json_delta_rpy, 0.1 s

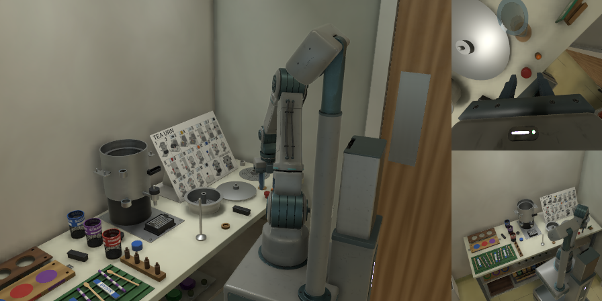R 257 -372 53, 0 0 -100, -82 -57 0, 43. Base. Camera -273 1097 842, 41 -83 -38, -90 -44 -1

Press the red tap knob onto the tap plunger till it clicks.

{"arm": {"position": {"x": 0.8, "y": 0.3, "z": -7.1}}}
